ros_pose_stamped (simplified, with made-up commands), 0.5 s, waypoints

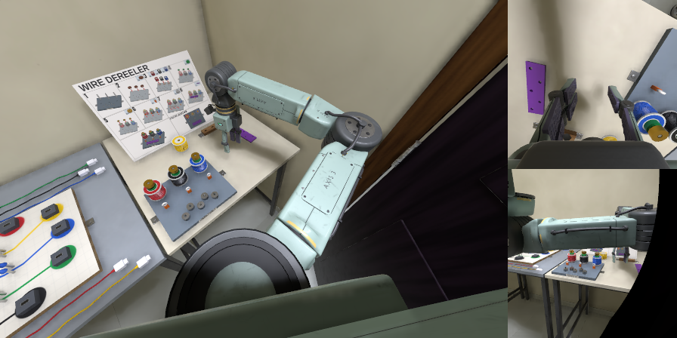R 714 -5 856, -2 0 -100, -81 59 1, 53. Base. Head -10 54. Camera 228 -12 1338, 58 -10 -81, -17 -99 0
pose: {position: {x: 0.7137, y: -0.0051, z: 0.8559}, orientation: {x: 0.454, y: -0.891, z: -0.004, w: 0.007}}
gripper: {position: 0.0535}
base: {forward: 0.0000, left: 0.0000, turn_left: 0.000}
head: {pan: -0.166, tilt: 0.938}

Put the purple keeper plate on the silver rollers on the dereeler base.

pose: {position: {x: 0.8322, y: -0.0563, z: 0.8263}, orientation: {x: 0.355, y: -0.935, z: 0.001, w: 0.003}}
